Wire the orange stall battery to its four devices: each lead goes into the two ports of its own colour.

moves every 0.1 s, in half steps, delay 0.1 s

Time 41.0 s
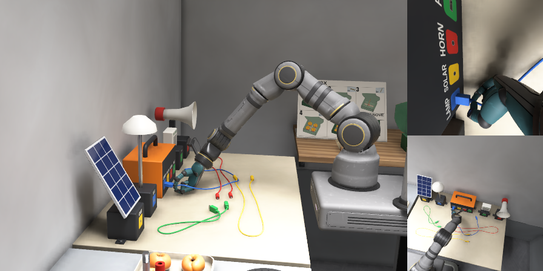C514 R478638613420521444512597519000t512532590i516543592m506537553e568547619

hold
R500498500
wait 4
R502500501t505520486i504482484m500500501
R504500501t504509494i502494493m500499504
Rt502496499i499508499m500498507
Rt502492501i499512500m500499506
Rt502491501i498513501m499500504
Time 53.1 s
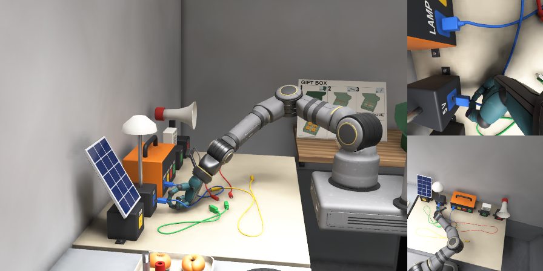C514 R475637579415521451512597520000t515530591i516544593m505538553e571570637

hold
Rt502515491i503485489
Rt503517489i504483487
Rt503519488i505482485
Rt504521486i505480483
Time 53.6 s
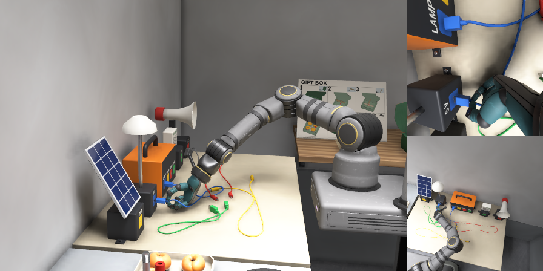C514 R475636579415521451512597520000t514530591i516544593m505538553e570570636

Rt504523484i506478481
Rt504524483i506478480
hold
Rt504524482
hold
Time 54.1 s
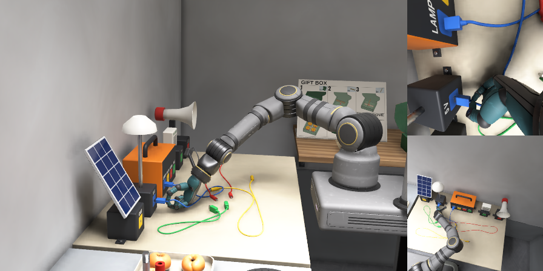C514 R475636579415521451512597520000t514531591i516545593m505538553e570570636

hold
hold
hold
R492500502
R488500501
R484500502
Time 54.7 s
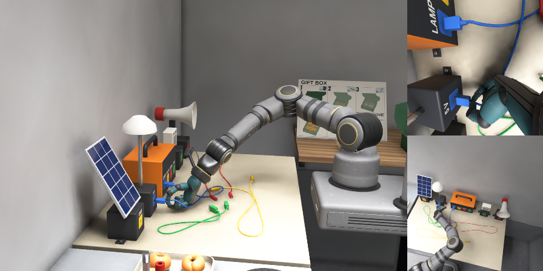C514 R475637579415521451512597520000t514531591i516545593m505538553e570570636

R480500503
R478500504
R478500502
R476500503
R475498501
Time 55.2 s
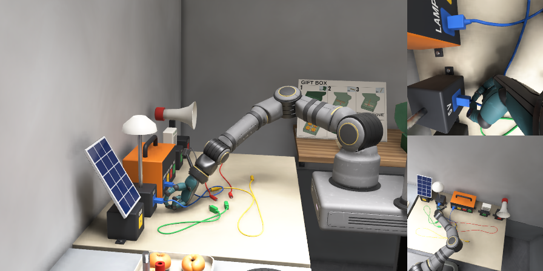C514 R473637579415521451512597520000t513531591i516545593m505538553e569571636

R471500502
R496502501500500500500
R496502501
hold
hold
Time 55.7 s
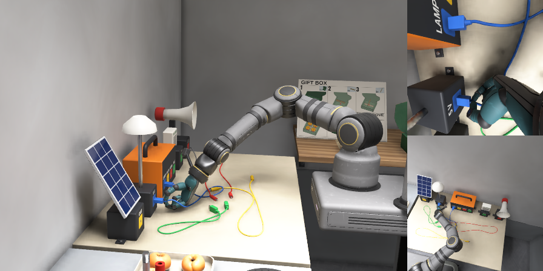C514 R473637579415521451512597520000t513531591i516545593m505538553e569570635

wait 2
R496500499
R499500498
R505500496
hold
R506500498
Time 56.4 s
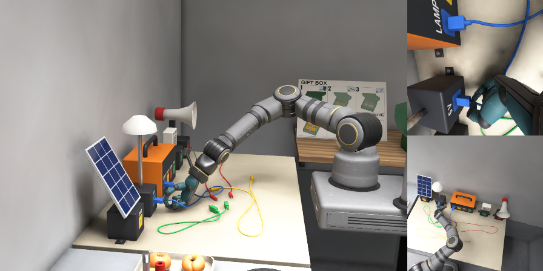C514 R473637579415521451512597520000t513531591i516545593m505538553e569570636

Ri506477479
hold
hold
R500498500
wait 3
R502498499t505523483
R504500499t503514491i503487488m500499503
Rt502501497i500502496m500498506
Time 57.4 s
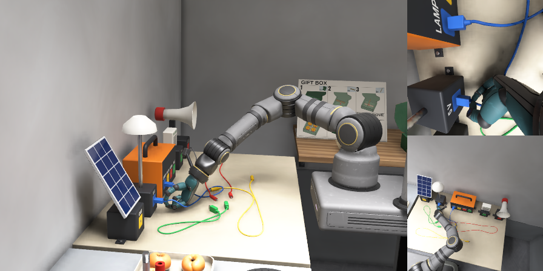C514 R473636579415521451512597520000t513531591i516545593m505538553e569570636

R504500499t501493500i499511498m500500506
Rt500491500i498512499m500500506
Rt499491500m500500504
Rt500496500i499506501m500500504
Rt500499500m500501505
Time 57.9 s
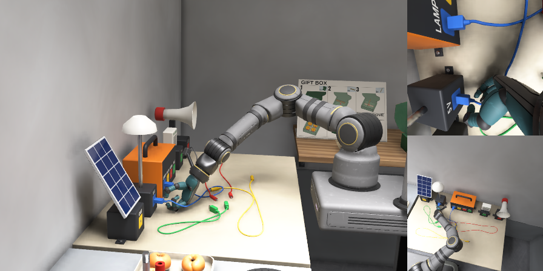C514 R473636579415521451512597520010t514522591i515554591m505536561e569570636

Rt500501500i499505501
R501502502
Rm499501502
R501500502
R505498505m499500500
R518492512
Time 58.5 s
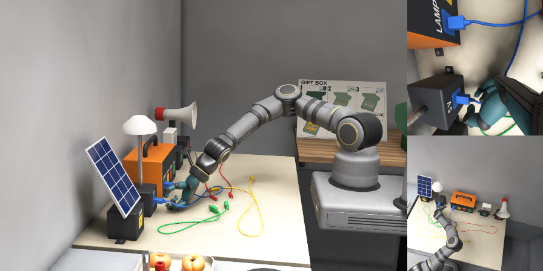C514 R474636579415521451512597521011t514523590i514556592m505537565e569569636

R536484517
R560470523m500500499
R570462522i500498500m500500498
R566464515i500497500
R547474506m501500499e538478516
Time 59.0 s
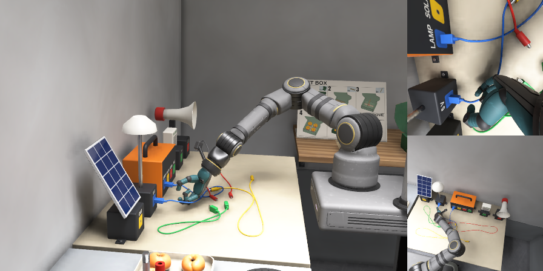C514 R484631582415521451512597520012t514523590i514558592m504537563e577564640

R525486501
hold
hold
hold
hold
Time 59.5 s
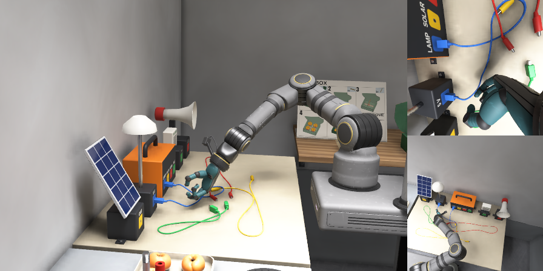C514 R488628583415521451512597520011t514523590i514556592m505537563e582561642

hold
R498498501
hold
hold
hold
B500497500
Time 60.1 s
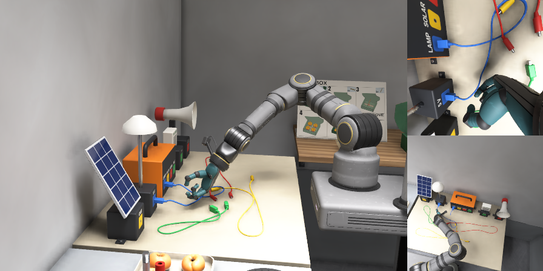C514 R488628583415521451512597520011t514523590i514556592m505537563e582561642

B500487499
B500472498
R500500506500500500500 B500457497
B500446496
B500443496
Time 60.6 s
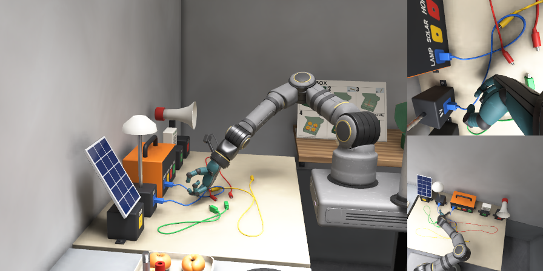C514 R489628593415521452512597521011t514523590i514556592m505537563e583561652

B501447496
B501457497
B500471498
hold
hold
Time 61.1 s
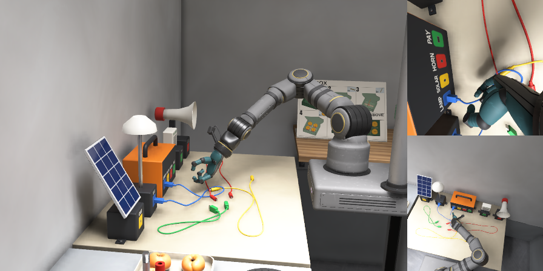C514 R492628620415521452513597520011t514523590i514556592m505537563e587561677

hold
R500500500
hold
hold
hold
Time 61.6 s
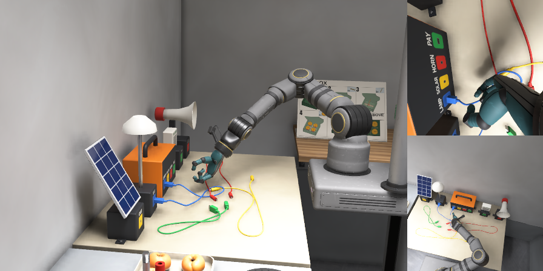C514 R492628619415521453513597520011t514523590i514556592m505537563e587561677

R502498499504492505500
R502498501510480514500
R504496501518464524500
R506496500525448534500
R506496500531438541500
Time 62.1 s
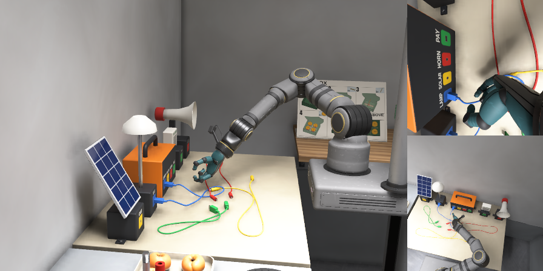C514 R493628619420517443501596528011t514523590i514556592m505537563e588560678

R507498502535434546500
R507498502537434547500
R506500500537434547500
R506500500537434547500
R506502500537434547500
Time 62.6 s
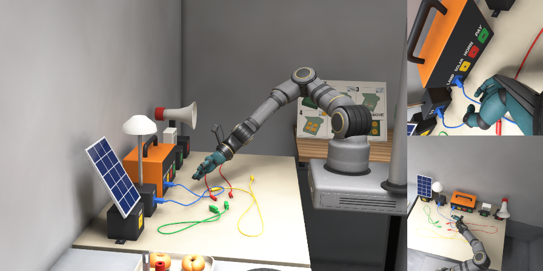C514 R496627618451514414452578540011t514523590i514556592m505537563e591560679

R504504501538436549500
R504504499538436549500
R503504497539436547500
R505504496539434547500
R505506496539434547500
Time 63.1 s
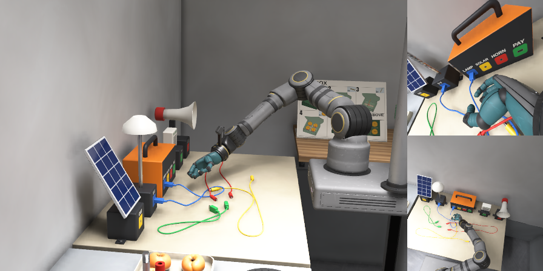C514 R498629617489530405413543524011t514523590i514556592m505537563e589563679

R505508496536434545500
R505510496536432544500
R507514494535432542500
R506520492535434540500
R507526489531438535500
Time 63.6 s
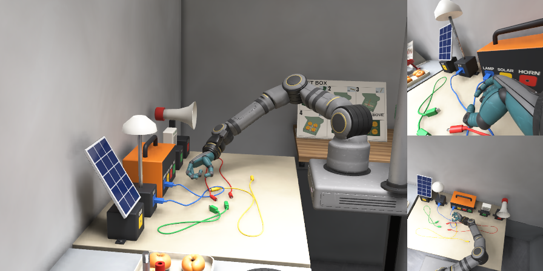C514 R500632617520557420402509482011t514523590i514556592m505537563e583566677

R508528491524450524500
R508526491515466514500
R505516496506482507500
R503508497
hold
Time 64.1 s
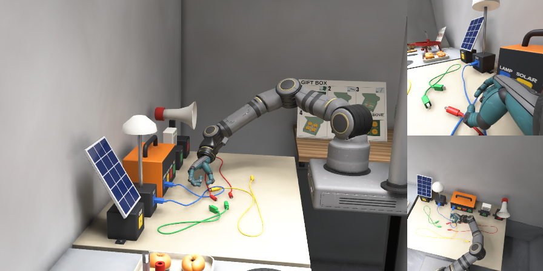C514 R502637616532571437411500454011t514523590i514556592m505537563e577569673

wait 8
R500498500
hold
hold
R511500486
R522502475502502499500
R536504460
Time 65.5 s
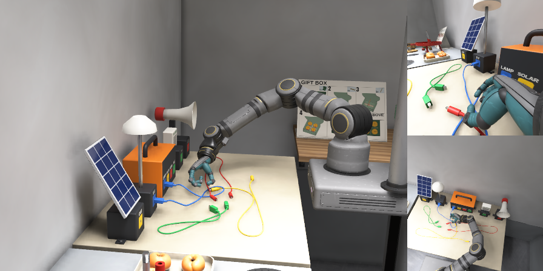C514 R503638614532571437411500454011t514523590i514556592m505537563e577569673

R541506454
R536510460
R525518472
R514526485
R506530492
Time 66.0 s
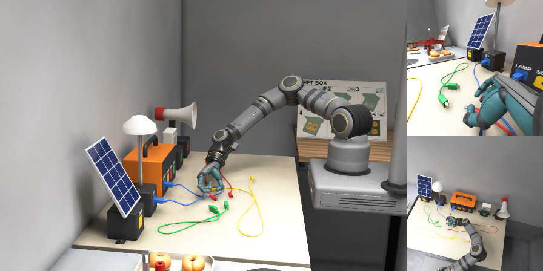C514 R510640607532571437411500455011t514523590i514556592m505537563e580567674

R499528502
R495524510
R491514519
R489506526
R487502527
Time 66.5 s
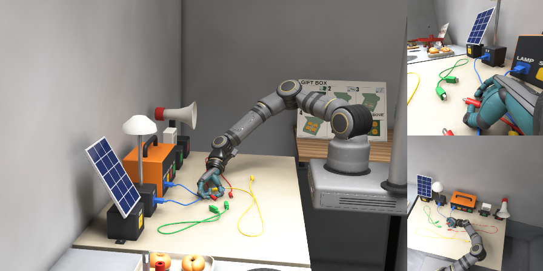C514 R510645608532571437411500455011t514523590i514556592m505537562e578571675

R488500524
R492500515
hold
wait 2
Rm499499500
hold
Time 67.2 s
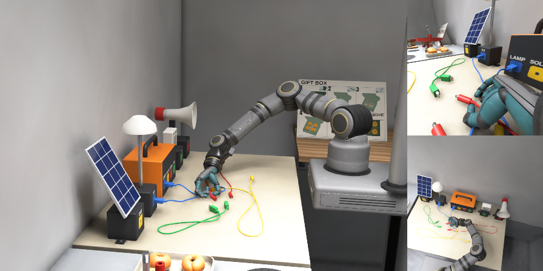C514 R508645612532571437411500455011t514523590i514556592m505537563e578572675

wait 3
R498502501505498503500t500505500i500495500m501501500
R498504501512496507500
Ri501495500
Ri501494500
Ri501495500
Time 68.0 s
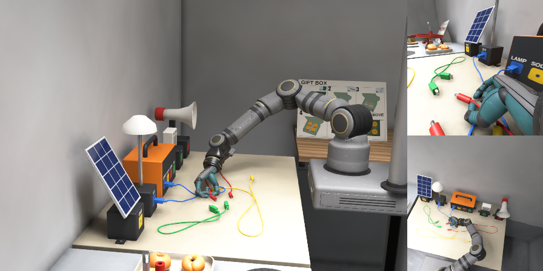C514 R508646612531575441411500454004t514527591i515551592m505537562e578570674

R499500502t500501500i500495500
Rt500502500i500495499
Rt500503500i500499500
Rt501503498i501496497
R500498500t502513493i503487492m500500498
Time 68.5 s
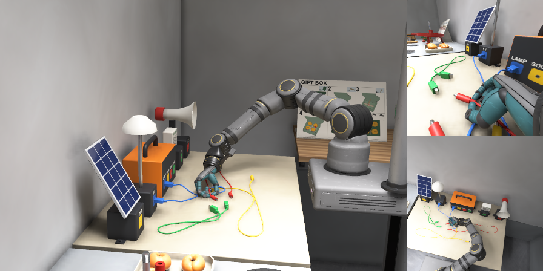C514 R507646612531575442412500453000t515529591i516546592m506537562e578570674

R500492500t503520487i505480485m500500497
R500484500t503522485i505479483
R500474500t503521486i505480484m500500497
R500464500t502518489i504483487
R500460500t501514492i503486490m500500497
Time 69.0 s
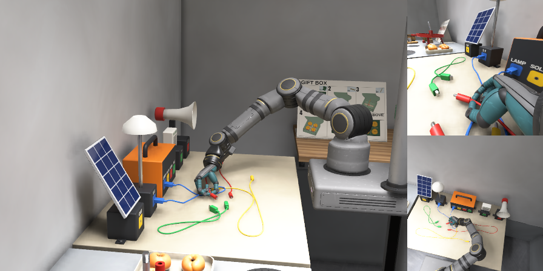C514 R507644612531575442411500454000t515530590i516544592m506537559e578569674

R500460500t501512494i503488492
R500468500m500500497
R500474500
hold
Rm500500498
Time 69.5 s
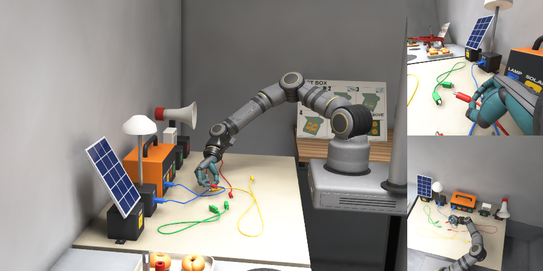C514 R507636612531575442412500453000t515530591i516544592m506537555e580563673

hold
hold
hold
R501494516500506500500
R500488535501518502500
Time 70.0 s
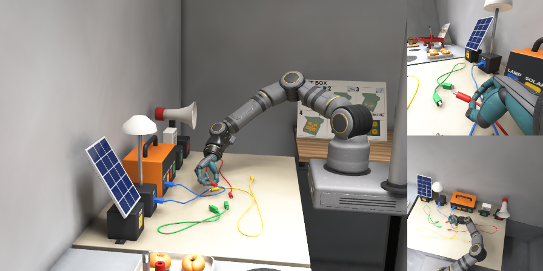C514 R507636612531575442411500453000t515530591i516544592m506537553e580563673

R503482566499538502500
R503480589498554501500
R507482608498568499500
R508486617498576499500
R509492621499580498500
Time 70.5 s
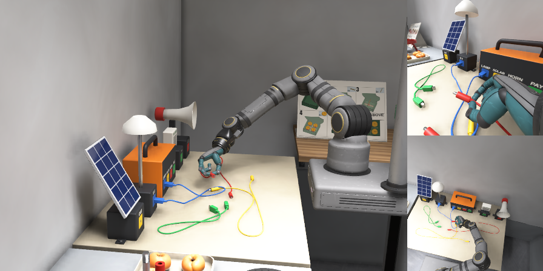C514 R507632628509575434401499486000t515530591i516544592m506537553e592558679

R509494622501580498500
R510496624505578496500
R508498625508578498500
R508502625510576497500
R505504624512574497500t502514492i503486490m500501499
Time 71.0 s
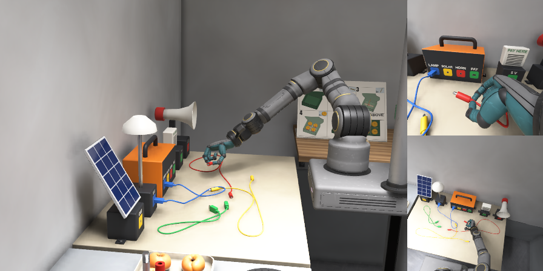C514 R508631655471576442410500545000t515530591i516544592m506537553e608552681

R504504624512572497500t503517490i504484488
R501504623513570496500t503519488i504483486
R499506621515568495500t503521486i505481484e478488488
R496508620517568495500t503522484i505480482
R494510619517568495500t504523483i505479481
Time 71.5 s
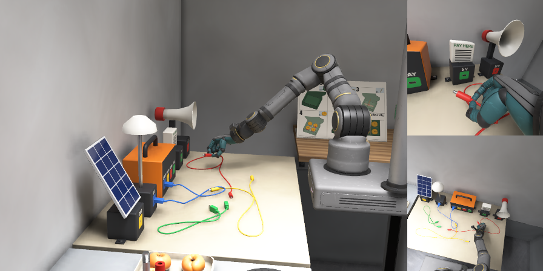C514 R508632683450581471446496584000t514531590i516543592m506538552e609548679

R490508620520568496500
R483510620522566498500i505479482e435530499
R477512618522566498500e428546503
R469516614523562499500e424562504
R462516605521556502500e420572499
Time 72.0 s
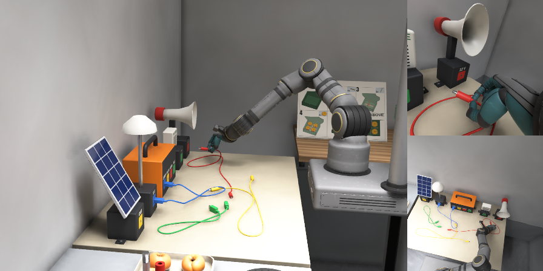C514 R505634711447584510493484598000t514531590i516543591m506538552e598552678

R464516582518542503500
R469512557511528503500
R479508529
hold
R496500501502500501500
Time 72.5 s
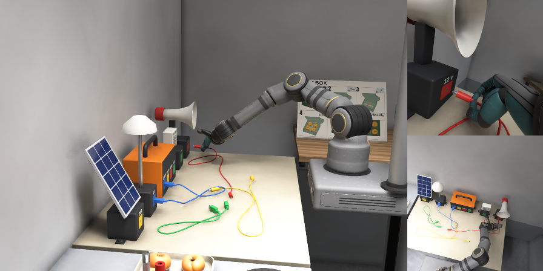C514 R499637726450581531517475595000t514531590i516543591m506538552e585564677

hold
hold
hold
hold
hold
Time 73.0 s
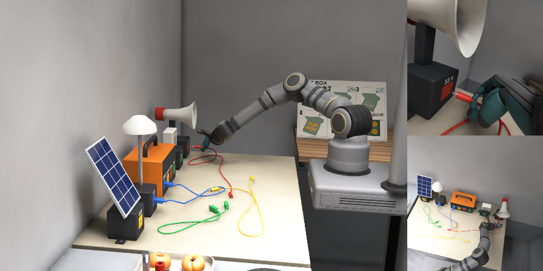C514 R499637726450581531517474595000t513532590i516543591m506538552e585564677

hold
hold
hold
R498500501499506498500
R497500503499512496500
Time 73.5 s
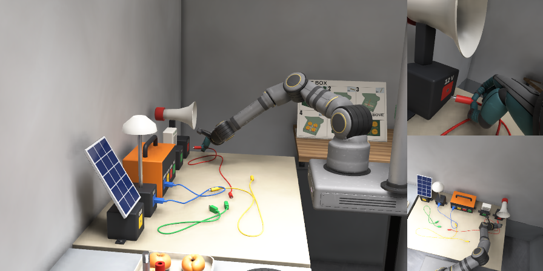C514 R499637726450581531517474595000t512532590i516542591m506538552e585564677

R494500502496522493500
R492500502495528491500
R494500500495528491500
R496500499498522492500
R498500501
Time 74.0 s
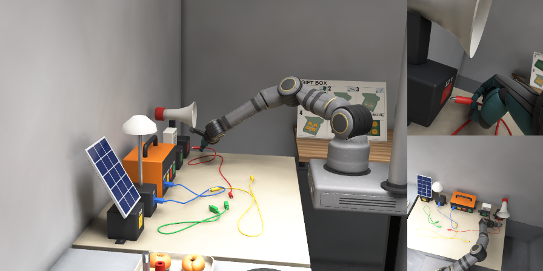C514 R498637727460584537532475591000t511532590i516542591m506538552e579568674

hold
hold
hold
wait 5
R499500498502500506500
R498500499505502517500
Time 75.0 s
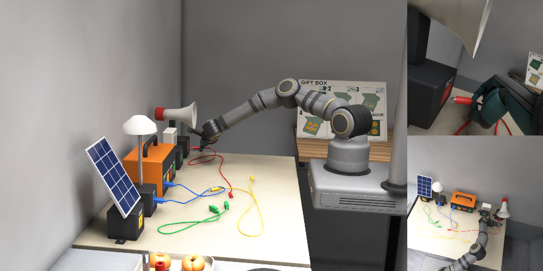C514 R498637727462584538535475590000t511532590i516542591m506538552e577569673

R496500499510502526500
R494500500513502530500
R491500498512500526500
R489498499
R490500501
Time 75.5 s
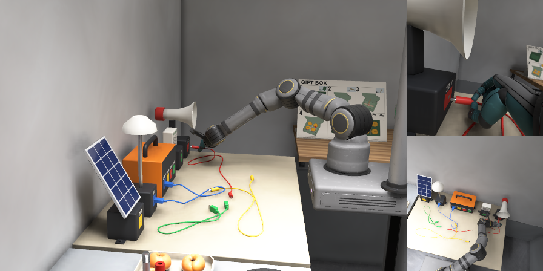C514 R496637727449574544540475588000t511532590i516542591m506538552e578570674

R488500503
R490500501
hold
hold
hold
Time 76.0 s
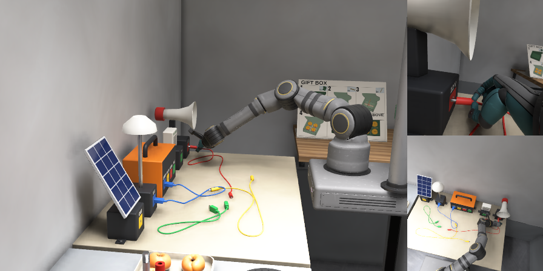C514 R495637727448573544540475588000t511532590i516542591m506538552e577571673

hold
hold
R496500501
R492500500
R488500502
R488500502
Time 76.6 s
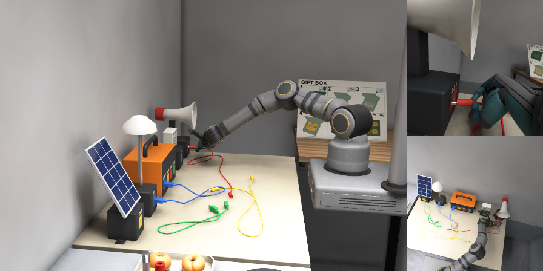C514 R494637727448573544540475588000t509533589i516542591m506538552e577571673

R488500502
R489500499t510522486i505480482
R487500500
R488500502
R488500502
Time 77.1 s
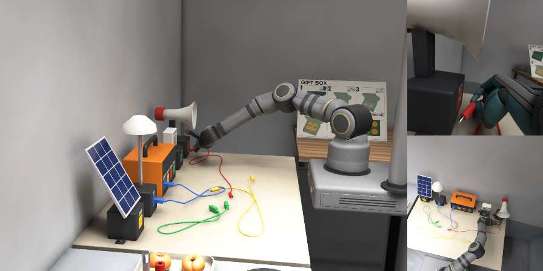C514 R491637727448573544540475588000t506540585i518534588m506538552e575573672

R487500500t512515491i504487486
R489500499t506507497i500500504
R488500502t505508495i498503508
R490500501t505508494
Rt502487507i496520514m500499503
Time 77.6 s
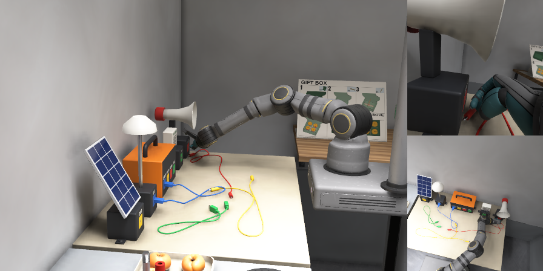C514 R488638727448573544540475588000t512550583i520522578m506538552e573575670

Ri496520513m500499506
Rm500499507
Rm500499506
hold
Rt505498500m499500502
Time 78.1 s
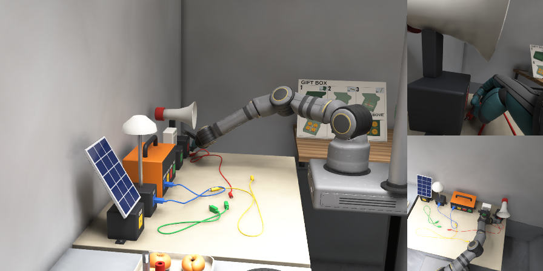C514 R488638727448573544540475588000t510539591i518533585m506536560e572576670

Rm499500502
hold
Rm500500501
hold
hold
hold
hold
hold
hold
hold
Rt505498500
Ri499509506
hold
hold
hold
Ri499508506
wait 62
R514496498500498500500
R527492498498496501500t505497500i498510507
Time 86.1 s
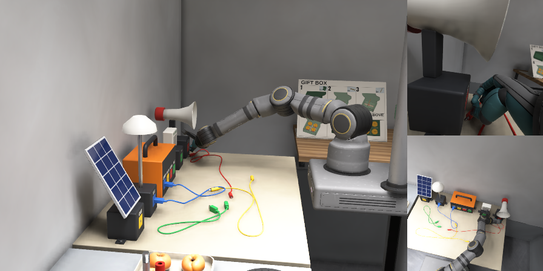C514 R488638727448573544540475588000t510538591i518535585m505536562e572576670

R537488499494486502500t504491501i497515507
R536488502488476502500t504487499i497520506
R530490504484466503500t504486500i497520506
R524492503482462503500t504491499
R520494504480460504500t502496500
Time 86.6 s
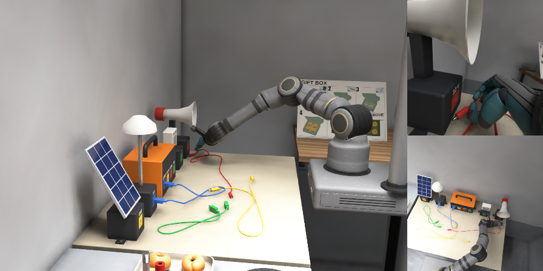C514 R494636727442574534529480594004t513527591i515551591m505536562e581567675

R520494504480458504500
R518494505480458504500
R518494505482460503500
R514494504484466503500
R511494503488474503500
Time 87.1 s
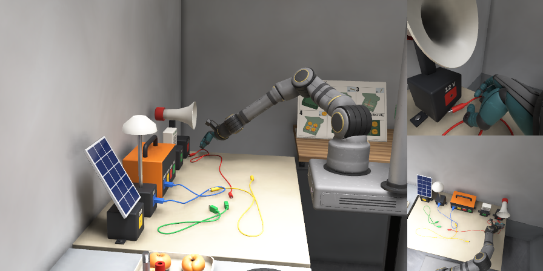C514 R498635727434575504500494600010t515523591i515555592m505536562e594560680

R507496502492484502500
hold
hold
hold
hold
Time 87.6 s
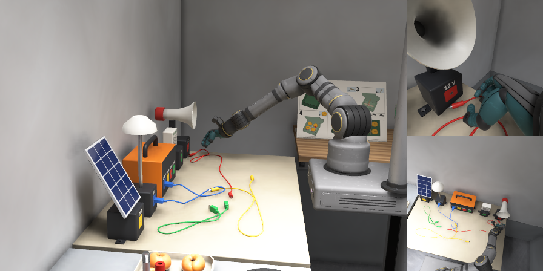C514 R500634727434574492488500599010t515523591i515555592m505536562e597559681

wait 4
B500496500
B500485500
B500469501
B500454501
B500445501
B500442501
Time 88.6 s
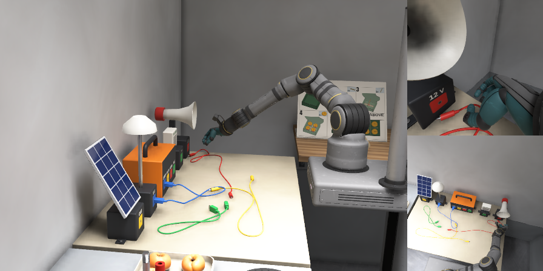C514 R501634737434574492487500599010t515523591i515555592m505536562e599559692

B500446502
B500456502
B500470501
hold
hold
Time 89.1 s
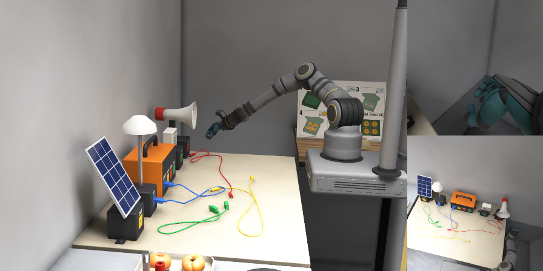C514 R504634762434574491487500599010t515523591i515555592m505536562e602559716

hold
hold
hold
hold
hold
